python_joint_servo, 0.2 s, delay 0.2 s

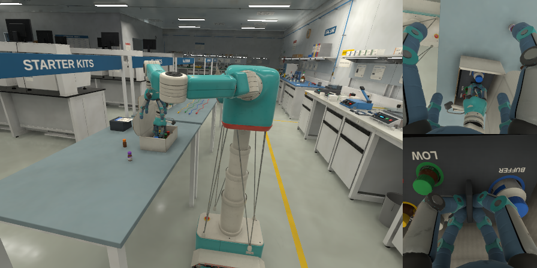R joints 71 10 -73 58 67 -77 20, 516 -5 59, 10 2 -99, 75 66 9, 8, tips 0 -11 122, 9 0 123, 0 10 122, -11 0 123. L joints 75 55 -59 102 91 -99 -66, 458 223 267, 0 0 -100, 60 80 0, 120, tips 0 67 124, 67 0 124, 0 -67 124, -67 0 124. Torso joints 558. Base. Camera 120 1132 538, 10 -93 -36, -99 -13 4
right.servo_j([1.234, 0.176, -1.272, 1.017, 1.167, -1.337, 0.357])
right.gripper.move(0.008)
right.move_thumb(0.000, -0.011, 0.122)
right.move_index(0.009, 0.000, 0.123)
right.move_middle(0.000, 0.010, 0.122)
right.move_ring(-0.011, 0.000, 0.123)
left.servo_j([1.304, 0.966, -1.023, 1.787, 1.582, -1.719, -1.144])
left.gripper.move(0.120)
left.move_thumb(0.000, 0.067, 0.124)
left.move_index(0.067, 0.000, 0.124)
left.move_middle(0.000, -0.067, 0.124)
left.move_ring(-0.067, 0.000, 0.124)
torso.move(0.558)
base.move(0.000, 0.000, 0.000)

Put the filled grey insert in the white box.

right.servo_j([1.244, 0.190, -1.264, 1.046, 1.169, -1.356, 0.371])
right.gripper.move(0.017)
right.move_thumb(0.000, -0.016, 0.122)
right.move_index(0.014, 0.000, 0.123)
right.move_middle(0.000, 0.015, 0.123)
right.move_ring(-0.017, 0.000, 0.123)
left.servo_j([1.372, 0.792, -1.061, 1.527, 1.534, -1.721, -1.329])
left.gripper.move(0.090)
left.move_thumb(0.000, 0.054, 0.123)
left.move_index(0.049, 0.000, 0.123)
left.move_middle(0.000, -0.047, 0.123)
left.move_ring(-0.049, 0.000, 0.123)
